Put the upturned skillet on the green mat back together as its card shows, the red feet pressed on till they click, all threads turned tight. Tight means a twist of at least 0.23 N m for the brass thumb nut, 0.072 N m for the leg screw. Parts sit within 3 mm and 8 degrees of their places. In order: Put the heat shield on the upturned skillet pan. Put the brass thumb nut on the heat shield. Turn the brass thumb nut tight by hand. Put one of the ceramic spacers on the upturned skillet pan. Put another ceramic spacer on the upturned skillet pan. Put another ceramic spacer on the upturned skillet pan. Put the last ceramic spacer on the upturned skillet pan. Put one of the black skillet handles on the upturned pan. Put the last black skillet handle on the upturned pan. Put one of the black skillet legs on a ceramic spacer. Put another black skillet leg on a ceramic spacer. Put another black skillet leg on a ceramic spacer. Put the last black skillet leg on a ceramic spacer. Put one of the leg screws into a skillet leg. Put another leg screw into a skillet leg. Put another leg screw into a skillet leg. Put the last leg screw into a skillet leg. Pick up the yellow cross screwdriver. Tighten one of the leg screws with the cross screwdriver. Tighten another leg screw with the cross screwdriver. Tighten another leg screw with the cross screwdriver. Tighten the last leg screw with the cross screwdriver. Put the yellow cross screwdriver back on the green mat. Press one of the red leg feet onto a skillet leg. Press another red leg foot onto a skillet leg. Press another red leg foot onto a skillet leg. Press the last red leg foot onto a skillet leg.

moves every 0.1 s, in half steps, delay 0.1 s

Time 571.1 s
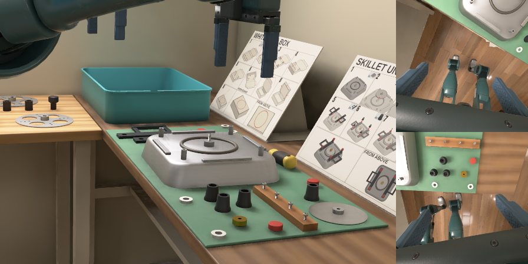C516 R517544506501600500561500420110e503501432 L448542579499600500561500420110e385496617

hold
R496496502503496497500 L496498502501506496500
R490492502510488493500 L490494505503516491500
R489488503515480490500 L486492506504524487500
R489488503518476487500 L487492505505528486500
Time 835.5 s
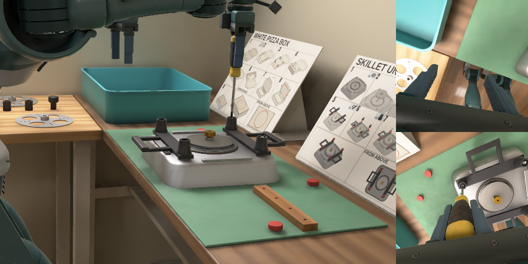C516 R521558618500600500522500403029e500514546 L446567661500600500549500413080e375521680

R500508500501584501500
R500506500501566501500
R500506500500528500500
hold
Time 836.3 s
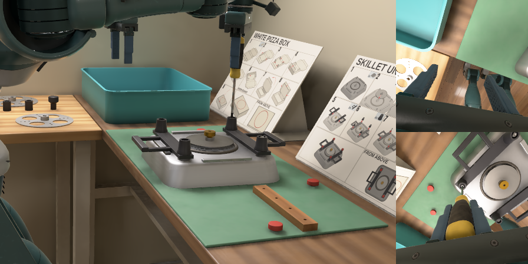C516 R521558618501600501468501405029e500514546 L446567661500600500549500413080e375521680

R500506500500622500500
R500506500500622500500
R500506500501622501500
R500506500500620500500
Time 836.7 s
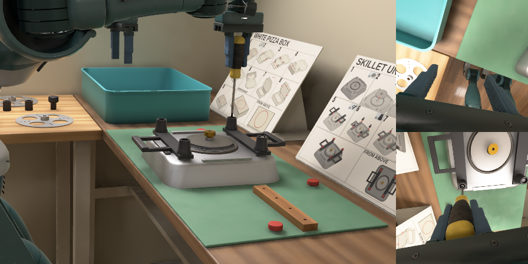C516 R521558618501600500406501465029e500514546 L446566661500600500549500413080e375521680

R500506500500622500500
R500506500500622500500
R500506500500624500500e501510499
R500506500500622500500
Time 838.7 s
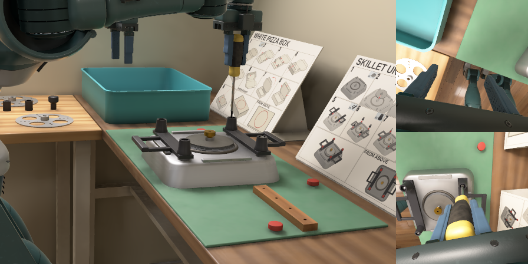C516 R521557618500600500580500559029e500514546 L446567661500600500549500413080e375521680

R500500500500382500500
R501500499500380500500
R501500499500380500500
R501500499501380499500
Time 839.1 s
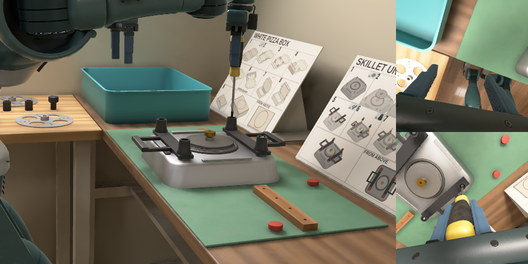C516 R521557618500600500504500600029e500514546 L446566661500600500549500413080e375521680

R500498500501380499500
R500498500500380500500
R500500500500380500500
R501500501500380500500
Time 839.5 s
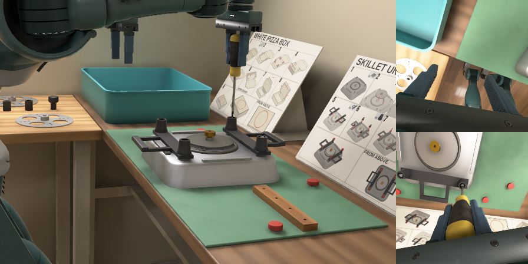C516 R521557617500600500425500566029e500514546 L446566661500600500549500413080e375521680

R501500501500380500500
R500500503500380500500
R500500500500380500500
R500500500500380500500
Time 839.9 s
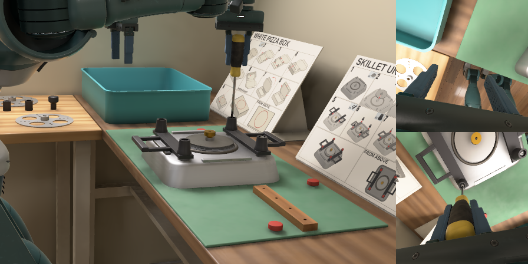C516 R521557618501600500401501483029e500514546 L446567661500600500549500413080e375521680

R501500501500380500500
R500500503500380500500
R499500501500380500500
R499500501500380500500
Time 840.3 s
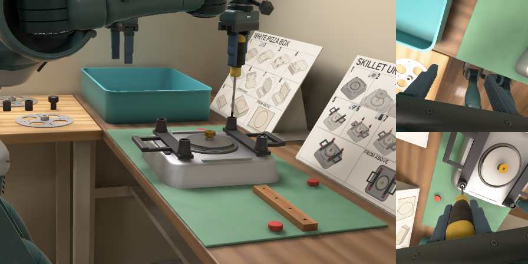C516 R521557618500600500451501413029e500514546 L446567661500600500549500413080e375521680

R500502500500388500500
R500506500500428500500
R500510500500482500500
R500508500500544500500
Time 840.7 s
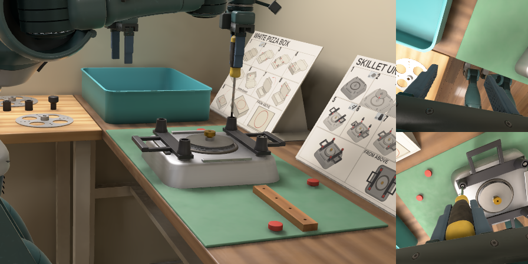C516 R521558618500600501524500403029e500514546 L446567661500600500549500413080e375521680

R500508500500586500500
R500506500500566500500
R500506500501526501500
hold
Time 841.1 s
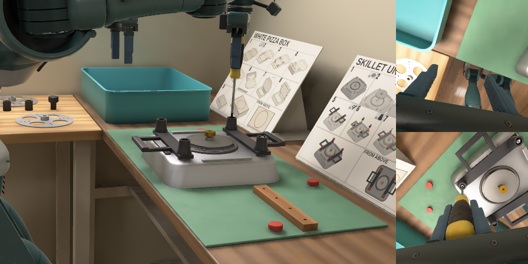C516 R521558618501600500485500401029e500514546 L446566661500600500549500413080e375521680

hold
R500506500500546500500
R500506500500592500500
R500506500500610500500
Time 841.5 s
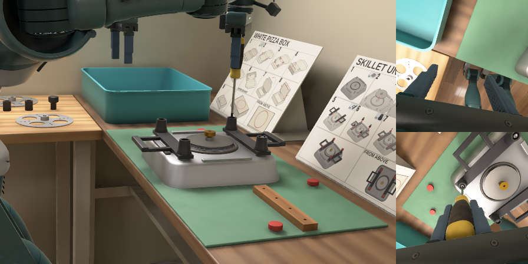C516 R521558618501600501470501405029e500514546 L446567661500600500549500413080e375521680

R500506500500610500500
R500506500500612500500
R500506500500612500500
R500506500500612500500
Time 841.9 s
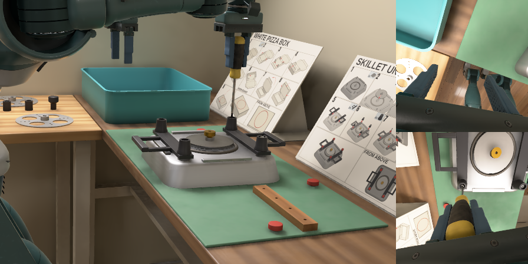C516 R521558618501600500411501455029e500514546 L446566661500600500549500413080e375521680

R500506500500610500500e501510496
R500506500500612500500
R500506500500612500500
R500506500500612500500
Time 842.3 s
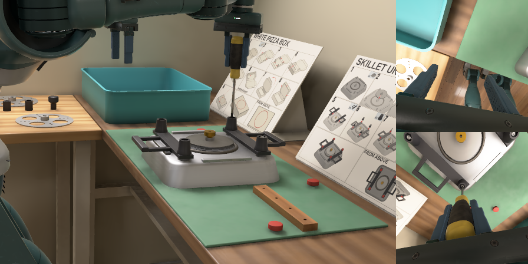C516 R521558617500600500406500534029e500515546 L446566661500600500549500413080e375521680

R500506500500610500500
R500506500500612500500
R500506500500612500500
R499506501500612500500
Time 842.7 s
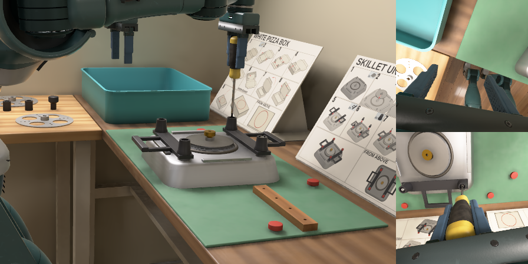C516 R521558617500600500460500592029e500515546 L446567661500600500549500413080e375521680

R499506501500612500500
R499506501499612499500
R500506500500612500500
R501506501500610500500
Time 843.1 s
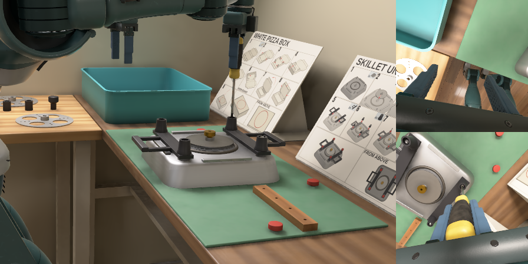C516 R521558618500600500540500591029e500515546 L446566661500600500549500413080e375521680

R501506501500612500500
R500506503500610500500
R501504501500604500500
R500498500500566500500
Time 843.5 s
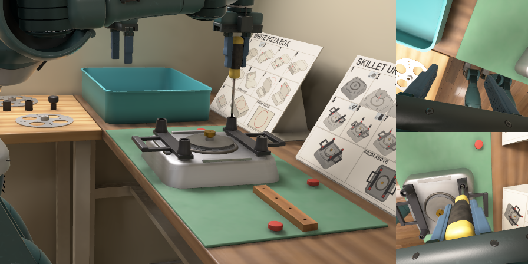C516 R521558618500600500594500534029e500515546 L446566661500600500549500413080e375521680

R500490500500518500500
R500490500500456500500
R499496499500406500500
R499500499500386500500
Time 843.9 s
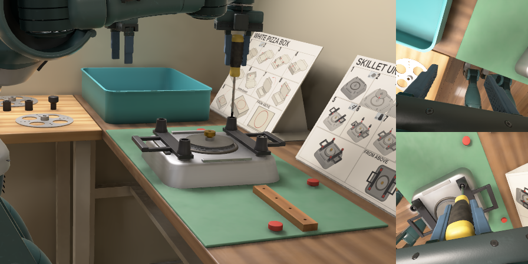C516 R521557618500600500598500520029e500514546 L446567661500600500549500413080e375521680

R501500499500380500500
R501498499500380500500
R501498499500382500500
R501500499500380500500
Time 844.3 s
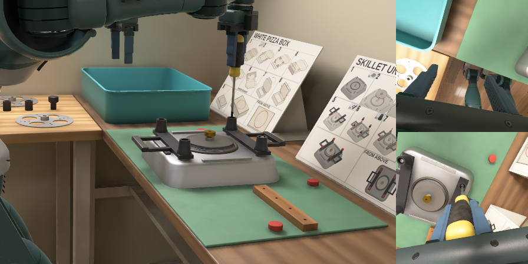C516 R521557618500600500548500588029e500514546 L446566661500600500549500413080e375521680

R501500499500378500500
R500500500501380499500
R500500500501380499500
R503500500500380500500
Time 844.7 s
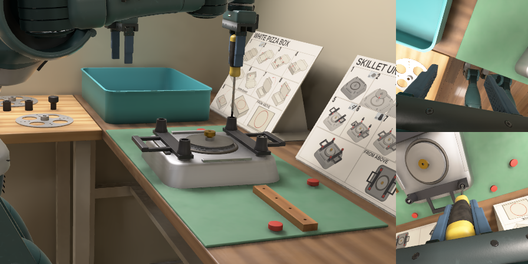C516 R521557617500600500462500592029e500514546 L446567661500600500549500413080e375521680

R501500501500380500500
R500500500500380500500
R500500500500380500500
R501498501500378500500
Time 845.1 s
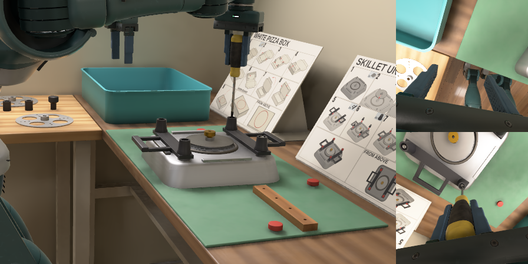C516 R521557618500600500404500528029e500514546 L446567661500600500549500413080e375521680

R500500503500380500500
R500500503500382500500
R500500500500382500500
R500500500500380500500
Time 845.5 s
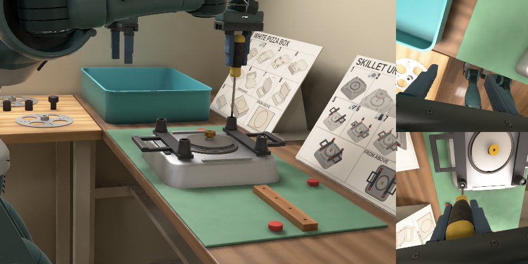C516 R521557618500600500418500443029e500514546 L446567661500600500549500413080e375521680

R500502500500378500500
R499502501500380500500
R499502501500388500500
R500506500500430500500
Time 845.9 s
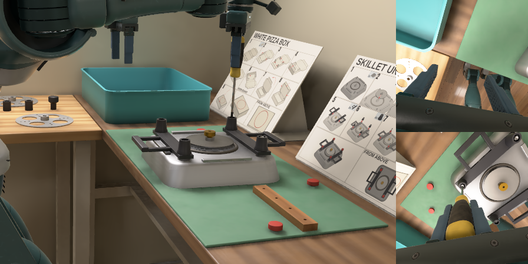C516 R521558618500600500493500400029e500514546 L446567661500600500549500413080e375521680

R500510500500482500500
R500508500500544500500
R500508500500584500500
R500506500500566500500
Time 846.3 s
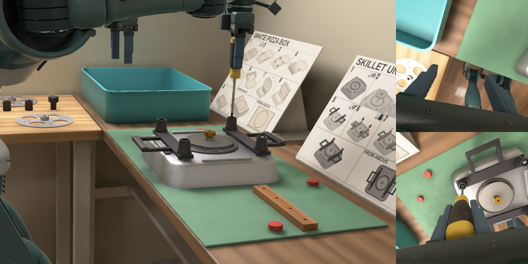C516 R521558618501600500510500401029e500514546 L446566661500600500549500413080e375521680

R500506500501526501500
hold
hold
R501506501500552500500
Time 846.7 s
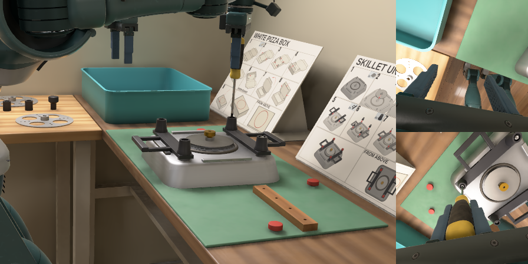C516 R521558618501600501482501402029e500514546 L446566661500600500549500413080e375521680

R501506501500600500500
R500506500500620500500
R500506500500622500500e501510499
R500506500500622500500
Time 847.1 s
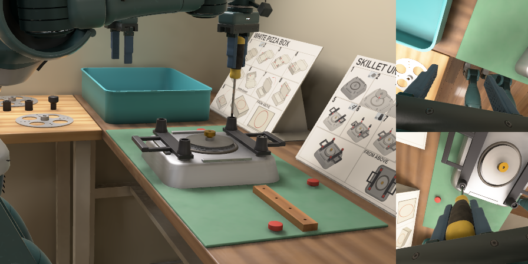C516 R521558618501600500431501428029e500514546 L446566661500600500549500413080e375521680

R500506500500622500500
R500506500500624500500
R500506500500622500500
R500506500501622499500
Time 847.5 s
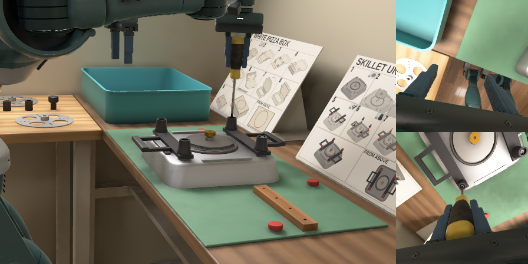C516 R521558618500600500400501509029e500515546 L446567661500600500549500413080e375520680

R500506500501622499500
R500506500500622500500
R500506500500622500500
R500506500500622500500
